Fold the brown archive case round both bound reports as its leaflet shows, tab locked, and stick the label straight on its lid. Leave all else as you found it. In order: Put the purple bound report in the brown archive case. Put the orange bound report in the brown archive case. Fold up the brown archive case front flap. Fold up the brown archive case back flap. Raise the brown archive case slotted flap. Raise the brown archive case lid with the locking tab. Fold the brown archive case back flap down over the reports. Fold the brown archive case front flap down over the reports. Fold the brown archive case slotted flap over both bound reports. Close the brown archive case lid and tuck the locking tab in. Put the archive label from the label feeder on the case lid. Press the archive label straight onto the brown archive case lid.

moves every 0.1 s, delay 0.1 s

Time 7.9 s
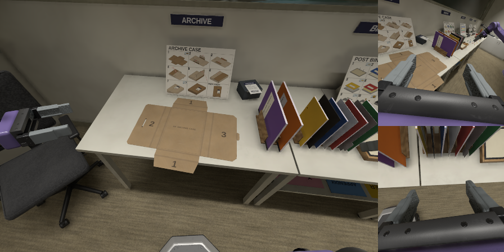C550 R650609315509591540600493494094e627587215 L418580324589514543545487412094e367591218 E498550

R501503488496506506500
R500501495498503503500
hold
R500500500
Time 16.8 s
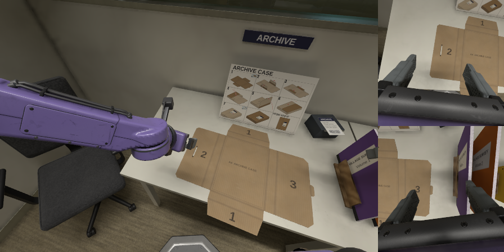C550 R651611310505593535599500486094e626587213 L491609328523579557592500462094e411521279 E498550

L499500500 B522498455
R499499500 B518498461
R499499500 B515499469
B511499476
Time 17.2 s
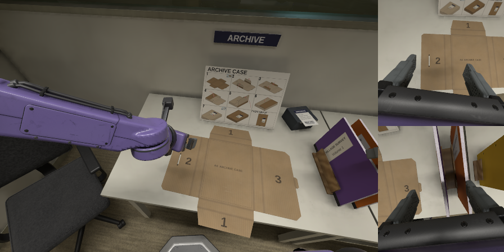C550 R651611310505593535599500486094e626587214 L491609328523579557592500462094e411521277 E498550

L499499499 B508499483
R499499501 L498499499 B504499490
hold
hold
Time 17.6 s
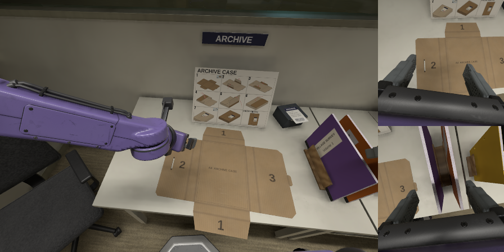C550 R650611310505593535599500486094e627587214 L490609328523579557592500462094e410521276 E498550

hold
L500500500
hold
hold
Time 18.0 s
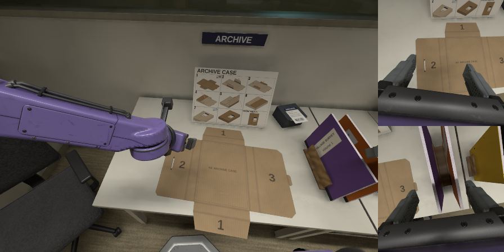C550 R650610311505593535599500486094e627587215 L490609328523579557592500462094e410521276 E498550

hold
hold
B500500500
Re499508503
Re498516505
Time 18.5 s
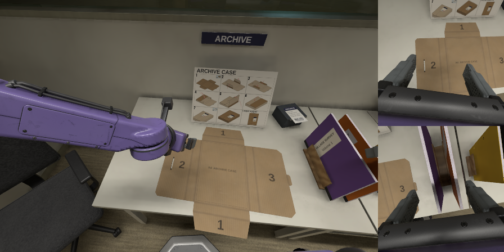C550 R650610311505593535599500486094e627588215 L490609328523579557592500462094e410521276 E498550

Re498520509
Re497522510
Re497521511
Re497518510
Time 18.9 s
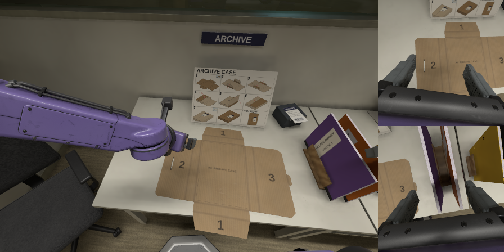C550 R650610311505593535599500486094e626595218 L490609328523579557592500462094e410521276 E498550

hold
hold
hold
hold
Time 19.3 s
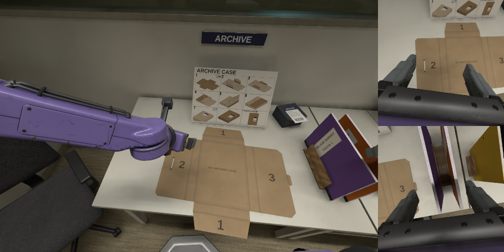C550 R650610311505593535599500486094e625597220 L490609328523579557592500462094e410521276 E498550

R496504514500499500476
R492508529500497500460
R489511540500496500469
R489511540
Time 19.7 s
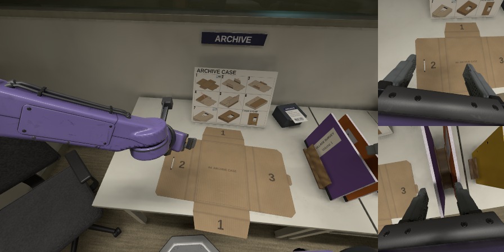C550 R648613318504594535599500489046e627595225 L490609328523579557592500462094e410521276 E498550

R491508528500498500500
hold
hold
hold
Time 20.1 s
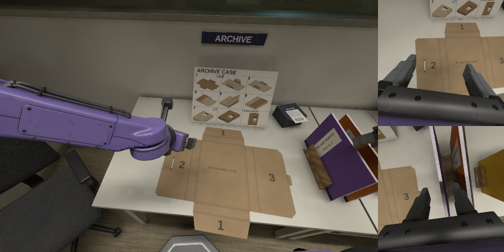C550 R646615325503594535600500490046e628593229 L490609328523579557592500462094e410521276 E498550

R500500500501500500500
hold
hold
R501517507500500500492 L504523497499497499479
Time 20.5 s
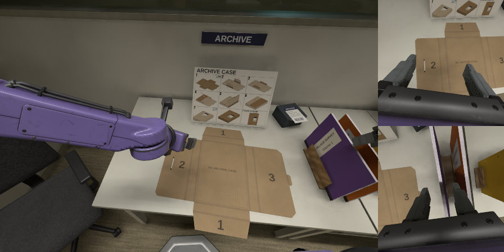C550 R646615325503593536600500490046e628593229 L490609328523579557592500462094e410521276 E498550

R501535514500500500490 L508546493498494498460
R502548519 L511564491497492497460
R502548520 L513568492497492497470
R502540516e498508508 L512568491497492496500
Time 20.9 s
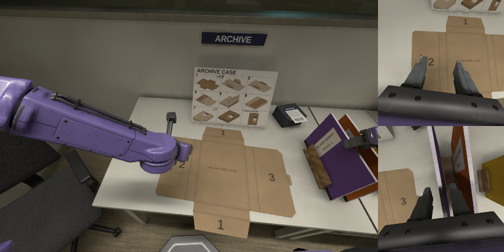C550 R647628331503594535600500490036e628595231 L493627326521580556595497470031e419528287 E498550

R501530511 L511568489498492496480
R499518506 L511567488498492496500
L512568489498492497489e535552529
L515567492498494497500e535554523
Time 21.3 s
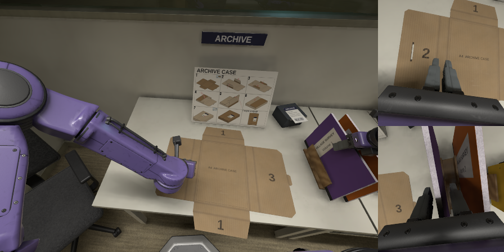C550 R647636334503593535600500490036e628597233 L498651322519581556597492479000e430545300 E498550

L517565495498495498500
L517555498
R500499500 L516543501
L512531502
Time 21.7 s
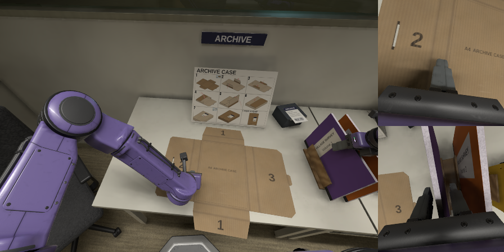C550 R647636334503593536600500490036e627597233 L503671321518582555598490484000e441563304 E498550

L510522502
L506513501
hold
R500500500500500500464
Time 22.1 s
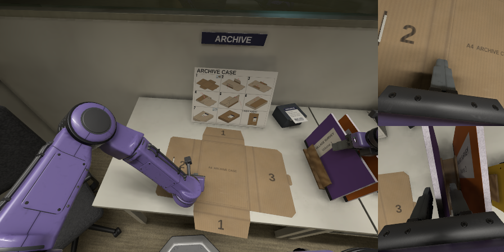C550 R647636334503593536600500490036e628597234 L506676322517581556598490484000e444568305 E498550

hold
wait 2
R500500501
R500493501
R500483501
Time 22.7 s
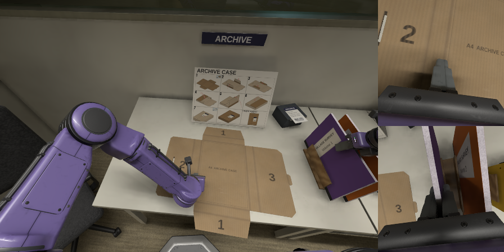C550 R647636334503593536600500490012e628597233 L506676322517581556598490484000e444567305 E498550

R500466501
R500453501
R500443501
R500442501
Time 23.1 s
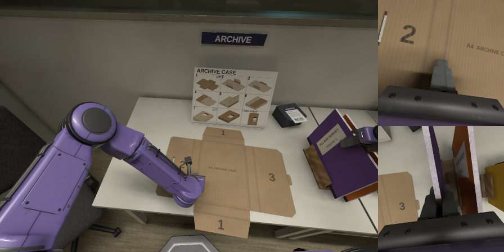C550 R647625334503593536600500490012e629592235 L506676322517581556598490484000e444567305 E498550

R500458501
R500478502
hold
hold
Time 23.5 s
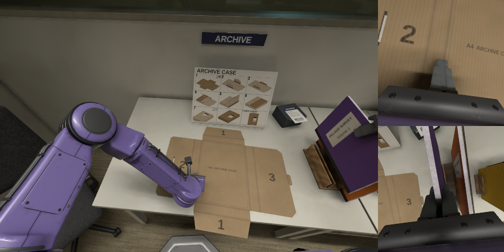C550 R647612334503593536600500490012e630588237 L506676322517581556598490484000e444567305 E498550

hold
R500499500
hold
R497500500500500501500
R493502500500500502500
R478506500501500507500
